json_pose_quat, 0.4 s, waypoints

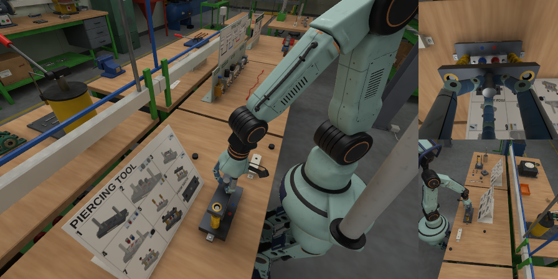R 291 202 166, 12 0 -99, 55 83 6, 18, tips 0 -15 146, 15 9 146, -15 10 146. Base. Camera 219 599 704, 25 -71 -66, -93 -37 4
{"arm": {"position": [0.291, 0.202, 0.166], "rotation": [0.056, 0.291, 0.955, 0.014], "gripper": 0.018, "thumb": [0.000, -0.015, 0.146], "index": [0.015, 0.009, 0.146], "middle": [-0.015, 0.010, 0.146]}, "base": [0.000, 0.000, 0.000]}

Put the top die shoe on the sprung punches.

{"arm": {"position": [0.291, 0.202, 0.147], "rotation": [0.057, 0.291, 0.955, 0.015], "gripper": 0.028, "thumb": [0.001, 0.014, 0.126], "index": [-0.025, -0.010, 0.111], "middle": [0.022, -0.012, 0.113]}}
